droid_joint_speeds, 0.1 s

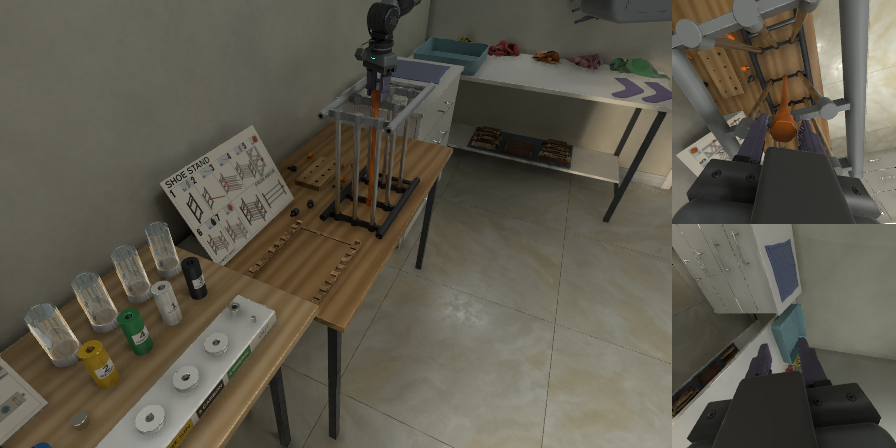R joints 2 55 -2 120 -48 -13 -28, 520 -253 468, 67 55 -50, 37 34 87, 40. L joints 44 110 -120 47 -27 55 -10, -86 886 413, 1 0 -100, -92 -39 -1, 45. Torso joints 626. Base. Camera -1233 1276 862, 76 -18 -62, -22 -98 0

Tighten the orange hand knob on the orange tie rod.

[0.00, 0.00, 0.00, 0.00, 0.00, 0.00, 0.00, 0.58, 0.39, -0.06, 0.08, -0.24, -0.81, -0.15, 1.38, 0.52, 0.000, 0.000, 0.000, 0.00]
